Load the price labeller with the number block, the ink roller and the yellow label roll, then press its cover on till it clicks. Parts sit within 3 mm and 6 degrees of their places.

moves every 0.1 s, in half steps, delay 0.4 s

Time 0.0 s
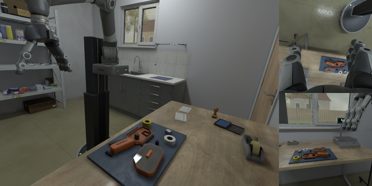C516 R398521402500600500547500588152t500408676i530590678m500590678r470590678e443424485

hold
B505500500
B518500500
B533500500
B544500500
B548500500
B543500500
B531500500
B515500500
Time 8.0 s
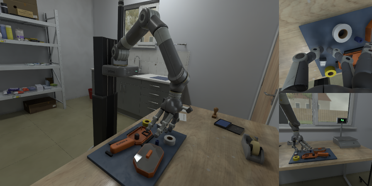C516 R544591410493600495422491438004t500484676i530622660m500511678r470622660e511450468

R499474502
R499458502i500504496m500510500r500504496
R496456507500498500500
R489470519500494500500r500503497
R481486533500492500500i500503497e483468513
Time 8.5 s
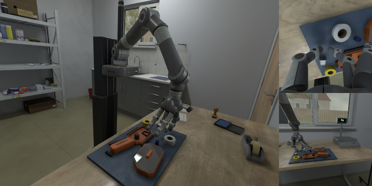C516 R544589410493600495422491438026t500475676i530622659m500524678r470622659e510448469

R472494544500490500500e480468514
R468498546500488500500e483470518
R472500544500488500500i500503497e487474518
R480500534502490501500e490480513
R488500521r500503497e494490506
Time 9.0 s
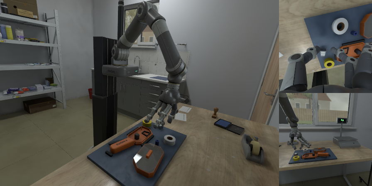C516 R540581416493600494426491434033t500470676i530621660m500527678r470621660e506438473

R495500509i500503497e497496501
R499500502500500500500
Rr500503497
Ri500503497
hold
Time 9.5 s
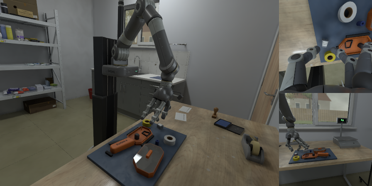C516 R535581424494600493430491429033t500470676i530620661m500527678r470620661e503434476

Ri500503497r500503497
Ri500503497
Ri500503497r500503497
Ri500503497r500503497
R500504500r500503497
R500512500i500505496
R500522500i500506495r500505496
R500530500r500506495
R499534502t500501500i500506494m500498500r500509492
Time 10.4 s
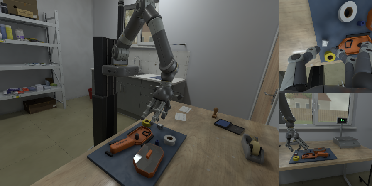C516 R535582424494600493430491429033t500470676i530616665m500527678r470617664e503434476

R499530502t500503500i500504497m500495499r500504496
R500524500t500505500i500506495m500495500r500506495
R500514500m500495500
R500506500t500504500m500496500
R500502500t500504500m500495500
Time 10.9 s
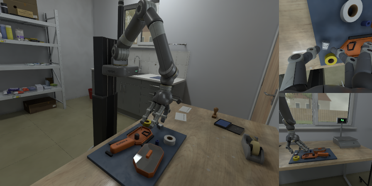C516 R535589424493600494431491429032t500471676i530619662m500526678r470619662e506439473

Rt500504500m500495500
Rt500504500m500501500
Rt500501500m500497499r500500499
R500496500t500502499i500497502m500495498r500498502
R500488500t500502499i500496504m500493498r500496503
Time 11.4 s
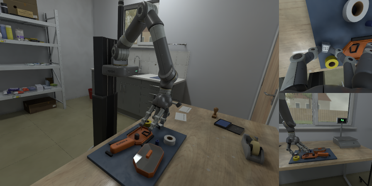C516 R535592424494600493430491429019t500477676i530624658m500519678r470623658e507440473

R500474500i500495504r500497502
R497454501t500503499m500495499r500498502
R491448495500496500500i500499501m500496499
R483462485500492500500i500496503r500503498
R468482472500488500500
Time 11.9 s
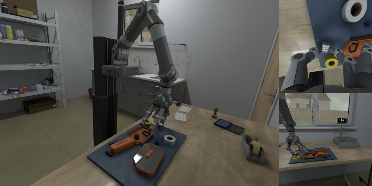C516 R535587424494600493430491429018t500477676i530618663m500519678r470615665e506438474

R452494455502482501500i500499501r500501499
R441498447502476501500i500499501e449506465
R436500444500476500500e444506465
R442502449500478500500i500501499r500498501
R457508463500484500500
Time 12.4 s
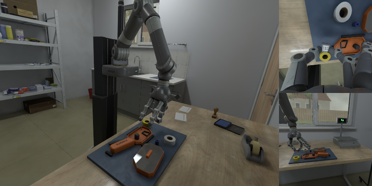C516 R528580418494600493438491422019t500477676i530615665m500519678r470616664e498433474

R472518477498490499500r500497502
R487528487r500496503
R496528495500498500500
R500520500
R500510500
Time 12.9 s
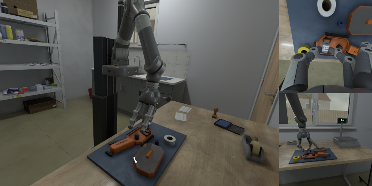C516 R514582406496600492453491412018t500477676i530613666m500519678r470614665e487436466

hold
hold
hold
hold
hold
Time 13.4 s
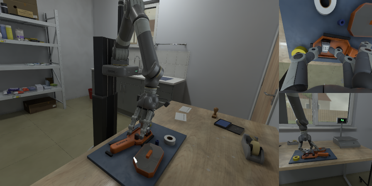C516 R514587405496600492454491412018t500477676i530613667m500519678r470611668e488439463

R500500500
R498502499499502497500
R498504499
R498504499499502497500
R500504500
R500506500
R500510500
R500512500
R500510500
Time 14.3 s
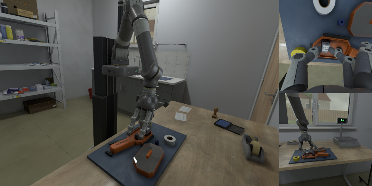C516 R513588405498600491452491413018t500477676i530613667m500519678r470611668e487440463

hold
hold
R500500500
Rt500501500i500501499m500498500
Rt500499500i500501500m500501500
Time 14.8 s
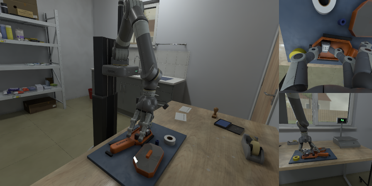C516 R513590405498600491452491413018t500477676i530613667m500519678r470611668e488441462

Rt500498500m500502500
Rt500497500i500501499m500503500
Rt500497500i500500501m500503500
Rt500498500i500502499m500503500r500503498
Ri500507495r500508494
R500492500r500511492
R500482500r500510492
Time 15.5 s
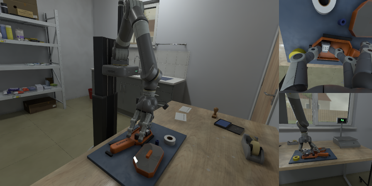C516 R513591405498600491452491413023t500475676i530613667m500521678r470611668e488441462

R500466500i500505496r500507494
R502458497500494500500t500499500i500505496m500501500
R509468489502482501500i500505496
R516486477502466501500i500505496r500501499
R525498461503444499500
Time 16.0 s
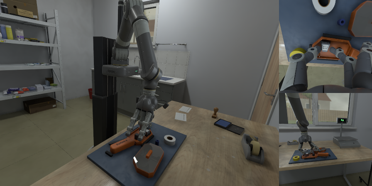C516 R513588405498600491452491413027t500473676i530618663m500524678r470621660e487439463

R531500451503426499500
R534498446502420501500i500502498e470544461
R536500447501418503500e474550461
R530500453502428501500e484546468
R524500463500446500500e494536475
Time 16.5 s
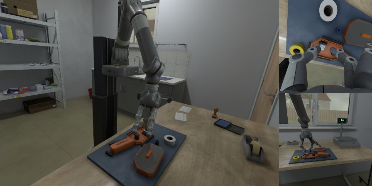C516 R518582399500600492485492401029t500473676i530623659m500524678r470624657e481441459

R515502479500466500500i500503497
R506504490500484500500
R502502497498494499500
R500502500
R500500500
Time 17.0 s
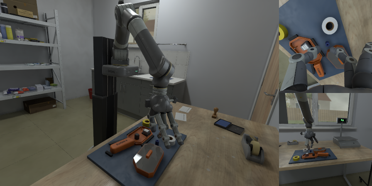C516 R526582386503600495548494412029t500473676i530623659m500524678r470624657e478453452

hold
hold
hold
hold
R500508500
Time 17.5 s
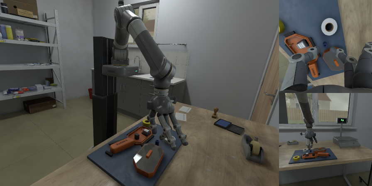C516 R527583385503600495552494415029t500473676i530622659m500524678r470624657e477453451

R500516500
R500526500
R500530500t500501500i500502498m500499500
R500528500t500504499i500501499m500494498r500498502
R501522498t500504500i500502498m500496500r500501500
R500516500t500505500i500503497m500495500
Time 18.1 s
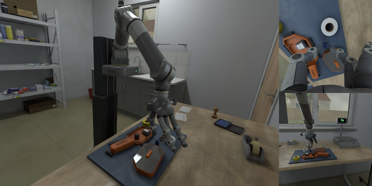C516 R527586385503600495552494415029t500473676i530622659m500524678r470624657e478455450

R499510502t500505500m500496500
Rt500505500m500495500
Rt500505500m500495500
Rt500505500m500496500
Rt500501499m500498499
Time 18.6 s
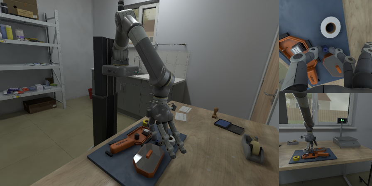C516 R527592385503600495552494415017t500478676i530621660m500518678r470624658e479459449

Rt500502499i500501499m500496498r500498502
R500492500t500504499i500499501m500493498r500496504
R500480500i500498502m500494498r500495504
R499460502t500504499i500498501r500495504
R497448505500498500500i500498501r500496503
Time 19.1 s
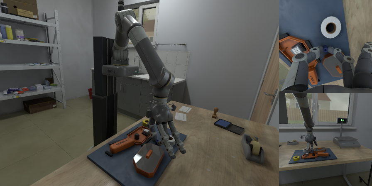C516 R526592385503600495552494415013t500480676i530620661m500516678r470623659e479459449

R491456516500488500500i500498501r500495504
R481474533502478501500i500495504
R467488552502464501500i500494504r500496503
R455496569500450500500r500499501e445460519
R448500581500442500500
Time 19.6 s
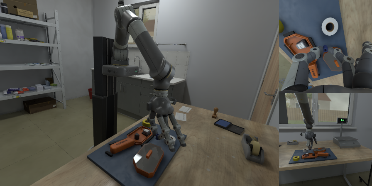C516 R526582387504600494555493417012t500481676i530617663m500516678r470616664e477451452

R448500581500442500500
R458502568503452499500r500502498
R468504551503464499500
R481512528502480501500
R493516512502492501500
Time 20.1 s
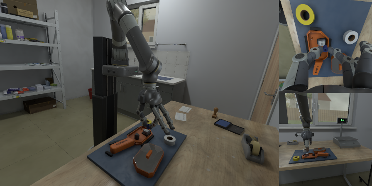C516 R512581408506600496589493455012t500481676i530610668m500516678r470614666e463440458

R500516504
R499510502
R500504500
R500502500
hold
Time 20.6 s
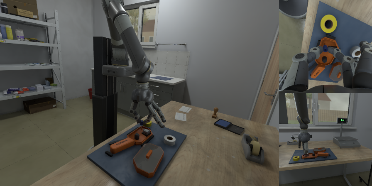C516 R509583413506600498594493468012t500481676i530610668m500516678r470611668e459439459

hold
hold
hold
R501502498
R501504498501500503500
R500508500
